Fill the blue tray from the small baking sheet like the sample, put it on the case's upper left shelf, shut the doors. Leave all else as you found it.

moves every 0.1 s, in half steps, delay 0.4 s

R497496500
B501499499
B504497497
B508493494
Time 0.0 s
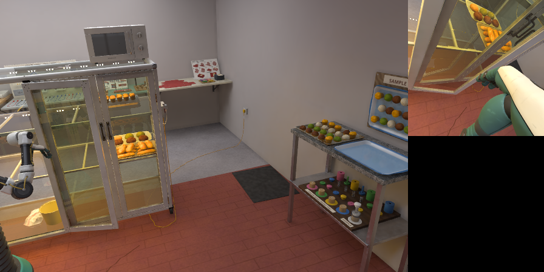C522 R226694659500600500539500592096t515488623i521606624m504606625r487607622l472604602e237703588

B512489491
B516485488
B519481485
B523478482
B526475480
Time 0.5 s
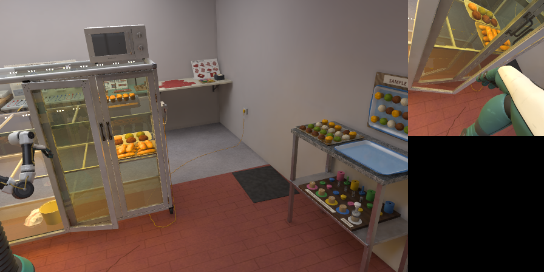C522 R231693659500600500541500591096t515488623i521606624m504606625r487607622l472604602e241703588

B529472478
B533468475
B536466472
B539463469
B541460468
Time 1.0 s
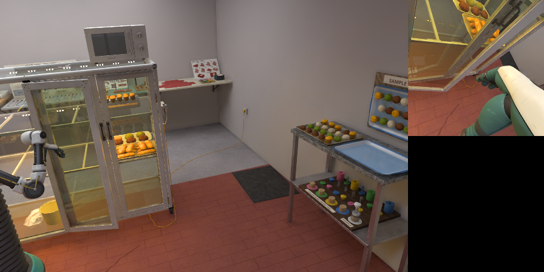C522 R256694659500600500548500588096t515488623i521606624m504606625r487607622l472604602e258703587

B543458466
B545456465
B547454462
B549452462
B551450460
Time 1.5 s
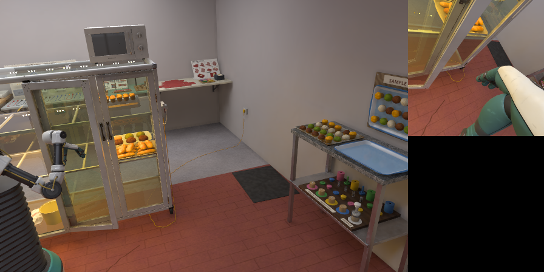C522 R290694656500600500556500583096t515488623i521606624m504606625r487607622l472604602e287703583

B551449460
B551449459
B552449459
B553447458
B552448459
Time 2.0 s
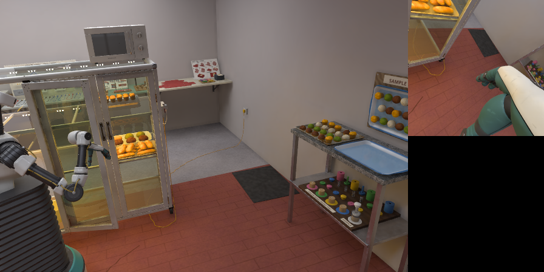C522 R335694646500600500568500573096t515488623i521606624m504606625r487607622l472604602e321703574

B553448458
B552449459
B550450460
B549451461
B548453462
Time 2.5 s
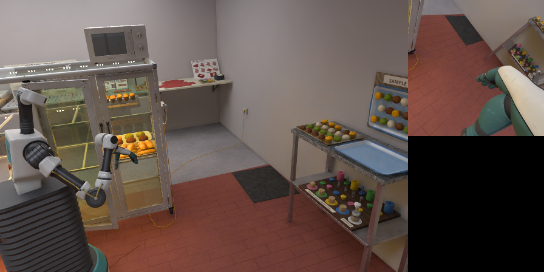C522 R381694627500600500578500562096t515488623i521606624m504606625r487607622l472604602e357703559

B546455463
B545456464
B543458466
B540461469
B538464471
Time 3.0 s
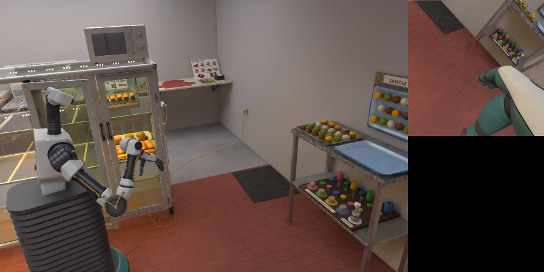C522 R421694604500600500586500550096t515488623i521606624m504606625r487607622l472604602e387703540

B535466473
B531470476
B529472477
B526476480
B522479483
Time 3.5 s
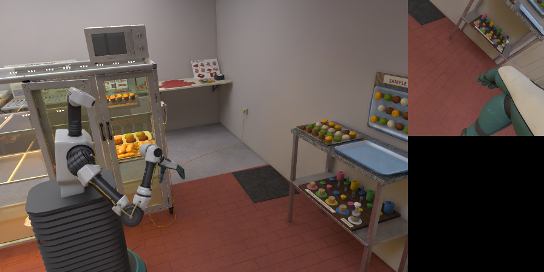C522 R450694581500600500592500540096t515488623i521606624m504606625r487607622l472604602e409703522

B518483486
B514487489
B511490492
B507493495
hold
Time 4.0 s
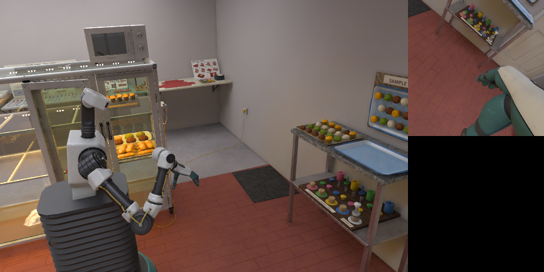C522 R467694566500600500594500533096t515488623i521606624m504606625r487607622l472604602e422703510

hold
hold
hold
hold
hold
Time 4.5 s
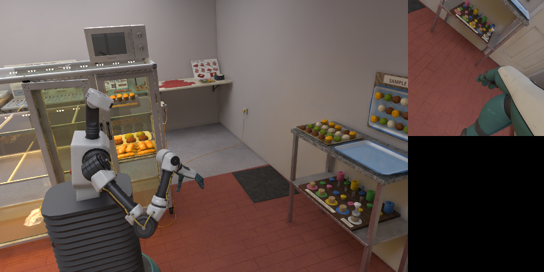C522 R471694562500600500595500532096t515488623i521606624m504606625r487607622l472604602e425703507

hold
hold
hold
R498490501
R498478501e496482498
R497464502e492468499
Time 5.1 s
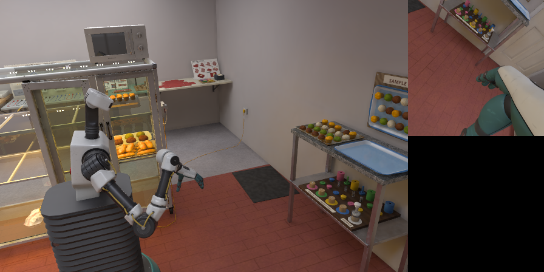C522 R471694562500600500595500532096t515488623i521606624m504606625r487607622l472604602e425703506

R497452502500500497500e484456499
R496448501e487452499
R497440500e495446503
R498444501e495450503
R500452503e492454503
R498458504e487458499
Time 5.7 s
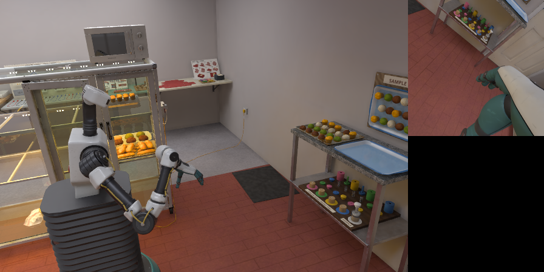C522 R471686562501600500595499532096t515488623i521606624m504606625r487607622l472604602e423695507

R497456502e487456499
R497454502e489454498
R498452501e490452500
R498452501e492452499
R498454501e490454497
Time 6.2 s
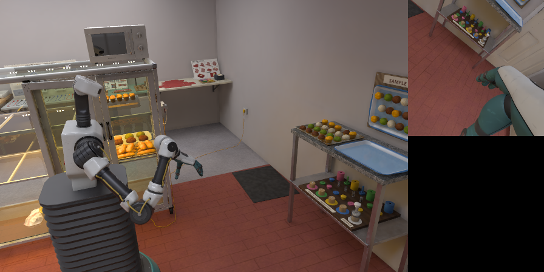C522 R471674562501600501595499532096t515488623i521606624m504606625r487607622l472604602e422684509

R497456502e490456500
R497458502e490456500
R498454501e493454500
R498456501e493454497
R498458501e493456497
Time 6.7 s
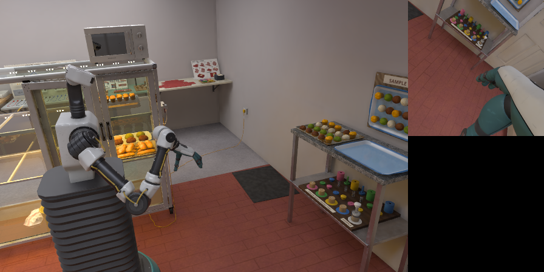C522 R471662562501600500595499532096t515488623i521606624m504606625r487607622l472604602e420672510

R497458502e493456497
R497458502500500500500e493456497
R497462502e490458497
R498472501e487464495
R498484501e491478494
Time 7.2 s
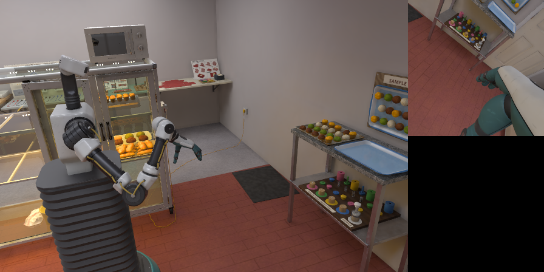C522 R471652562501600500595499532096t515488623i521606624m504606625r487607622l472604602e418661511

R498494501498500501500e497492495
hold
R498494504500500500500
R497494502
hold
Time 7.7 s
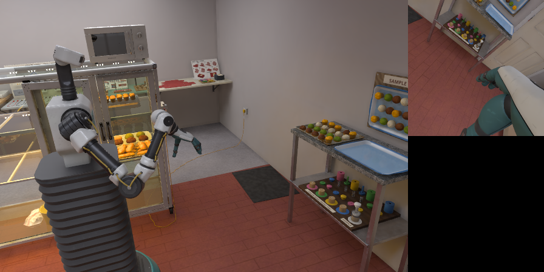C522 R471646562500600500595500532096t515488623i521606624m504606625r487607622l472604602e416655510

hold
Rr500498500
Ri501500500m501500500r500475500l501490505
Ri502500500m502500500r501445484l504460505
Ri502500500r502442458l507438483
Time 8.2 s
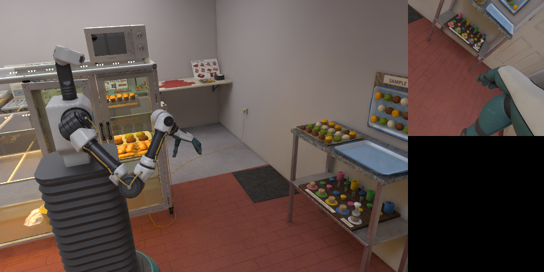C522 R471646562500600500595500532096t515488623i521606624m504606625r487607622l472604602e416655511

Rr502464448l506450456
Rr501489464l503478457
Rl500499478
Rr501500496l500500494
R498490501500500497500t500506501i500491501m500493500l500501496
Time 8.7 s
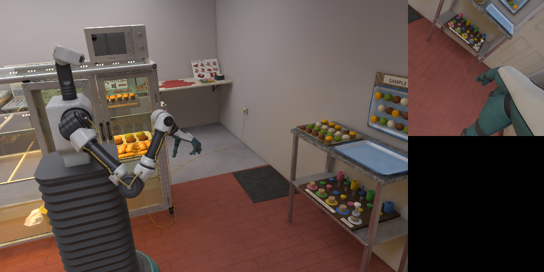C522 R471646562500600500595500532096t515488623i523605624m506606625r489544591l478548597e416655511

R504470499500500490500t500512501i500485501m500488500
R511446495502500482500t500513501i501487500m500488500
R515422490502500472500t500513500i501489500m500488500
R518408487503500466500t500512500i500495500m500488500
R518404487504500465500t500506500i500495500m500494500
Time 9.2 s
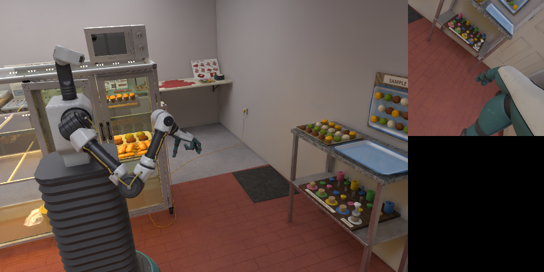C522 R471645562501600500595499532094t515492624i523599625m506602625r490540567l478539561e416654510

R521404488504498465500t500505500i500496500m501495500
R521404488503498463500t500504500i500497500m500498500r500500499
R521404488503500463500t500514499i499494500m500494499r500500497l500500498
R521404488503500463500t500504500i500497500m500497500r500500499l500500499
R521406488502500464500t500497500i500501500m501500500r500500501
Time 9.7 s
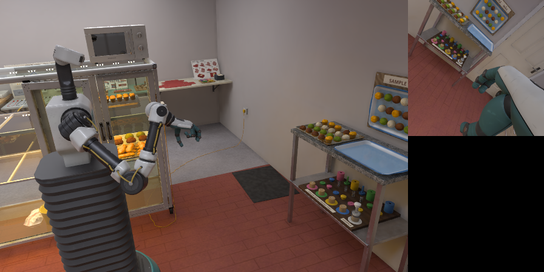C522 R477625559526596503591474532061t515509624i524585625m506585625r491540567l478539560e422645504

R517414490501500467500m500502500l501500501
R514426492502500472500i500502500
R508456497503500483500
R502482499
hold
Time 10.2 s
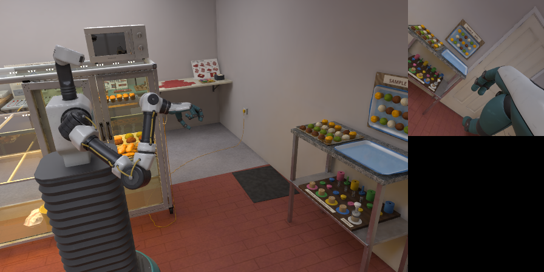C522 R484600555556582505578445531054t515513624i524582625m507582625r491540566l479539559e427636498

hold
hold
hold
hold
R495494506
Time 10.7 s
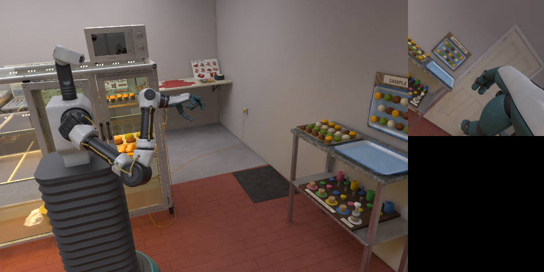C522 R486595554562578506573439530056t515512624i524582625m506582625r491540566l479539560e427634496

hold
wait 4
R496494505502498499500
R498494511504496499500
R498492518508494497500
R500492524510492497500
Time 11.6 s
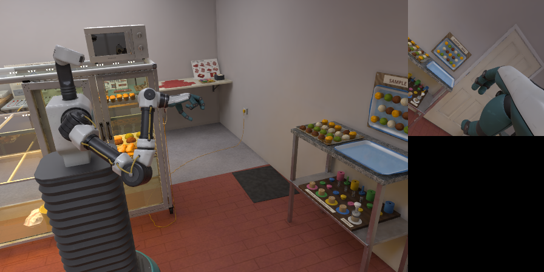C522 R486594555562578506573439530056t515512624i524582625m506582625r491540566l479539560e427634497

R499490530512490496500
R498488536517488496500
R497486541519486496500
R497484544524484495500
R497480547527484496500
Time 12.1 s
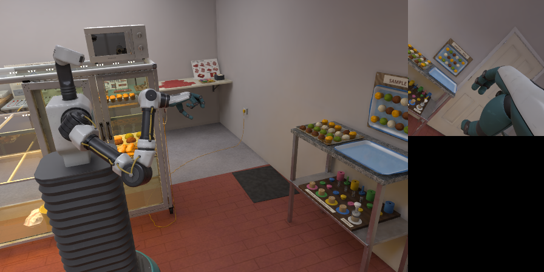C522 R486593559563576515571436530056t515512624i524582625m506582625r491540566l479539560e427635498

R493476549531482495500
R491472553535480497500
R488470553537478496500
R487464554542476497500
R486460549545476497500
